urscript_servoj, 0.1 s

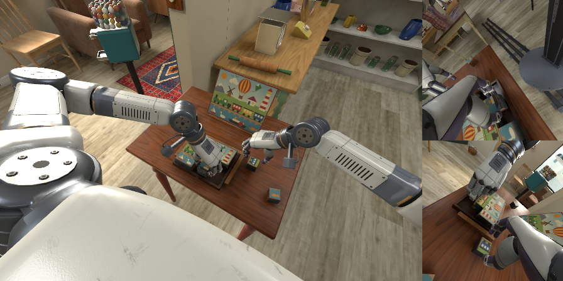R joints 66 20 -85 90 84 -52 -28, 477 77 73, 1 0 -100, -4 100 0, 47, tips 15 15 125, 24 78 125, 6 78 125, -10 40 66, -21 40 59. L joints 61 70 -89 126 82 -52 -36, 349 214 62, -1 17 -98, -4 98 17, 34, tips 15 -22 124, 23 -71 125, 6 -71 125, -10 -42 56, -22 -42 51. Torso joints 687. Camera 112 39 629, 50 31 -81, 53 -85 0
servoj([1.1516, 0.3429, -1.4901, 1.5683, 1.4644, -0.9158, -0.4973]) # right
rq_move(129) # right
set_thumb([0.015, 0.015, 0.125]) # right
set_index([0.024, 0.078, 0.125]) # right
set_middle([0.006, 0.078, 0.125]) # right
set_ring([-0.010, 0.040, 0.066]) # right
set_little([-0.021, 0.040, 0.059]) # right
servoj([1.0699, 1.2212, -1.5577, 2.1995, 1.4362, -0.9084, -0.6298]) # left
rq_move(164) # left
set_thumb([0.015, -0.022, 0.124]) # left
set_index([0.023, -0.071, 0.125]) # left
set_middle([0.006, -0.071, 0.125]) # left
set_ring([-0.010, -0.042, 0.056]) # left
set_little([-0.022, -0.042, 0.051]) # left
set_torso([0.687])

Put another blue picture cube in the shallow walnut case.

servoj([1.1499, 0.3428, -1.4906, 1.5677, 1.4632, -0.9143, -0.4985]) # right
rq_move(128) # right
set_index([0.024, 0.077, 0.125]) # right
servoj([1.0394, 1.2022, -1.5703, 2.1652, 1.4118, -0.8773, -0.6455]) # left
rq_move(203) # left
set_thumb([0.016, -0.035, 0.121]) # left
set_index([0.023, -0.062, 0.124]) # left
set_middle([0.006, -0.065, 0.123]) # left
set_little([-0.021, -0.041, 0.051]) # left
